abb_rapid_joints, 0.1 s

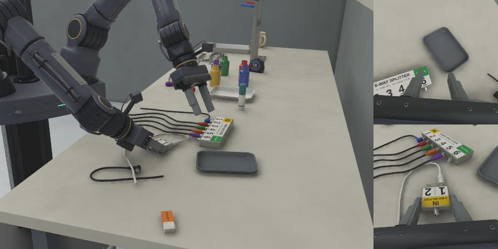R joints -20 79 -1 61 50 48 65, 540 199 18, -12 79 -60, 99 15 0, 54. L joints 19 32 10 101 108 -19 61, 590 325 116, 57 8 -82, 25 -96 8, 46. Torso joints 508. Camera 1427 -300 483, -77 52 -37, 56 83 2
T_ROB_R: MoveAbsJ [-19.7,79.2,-1.5,60.7,50.2,47.8,64.6], vmax, fine, tool0;
T_ROB_R: g_MoveTo 53.9;
T_ROB_L: MoveAbsJ [19.2,32.4,9.8,100.6,108.0,-18.6,61.1], vmax, fine, tool0;
T_ROB_L: g_MoveTo 46.1;
Set_torso [507.6];

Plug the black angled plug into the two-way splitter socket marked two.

T_ROB_R: MoveAbsJ [-19.1,78.4,-1.5,61.6,50.1,48.0,64.1], vmax, fine, tool0;
T_ROB_R: g_MoveTo 44.4;
T_ROB_L: MoveAbsJ [18.1,33.7,10.9,99.2,110.6,-22.0,61.6], vmax, fine, tool0;
